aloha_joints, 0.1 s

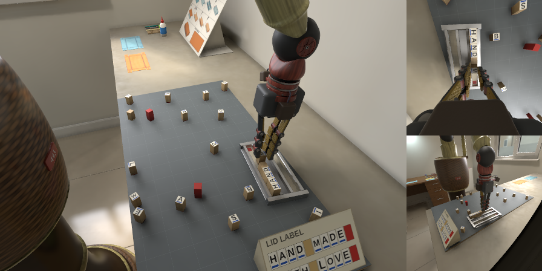R joints -1 50 31 66 0 37 90, 675 11 81, -8 0 -100, -100 -2 8, 17. Torso joints 416. Camera 443 -407 522, 14 75 -65, 98 -20 -2
[-0.016, 0.875, 0.535, 1.153, 0.000, 0.652, 1.564, 0.13, 0.416]

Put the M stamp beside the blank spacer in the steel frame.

[-0.015, 0.892, 0.539, 1.143, 0.000, 0.637, 1.563, 0.10, 0.416]
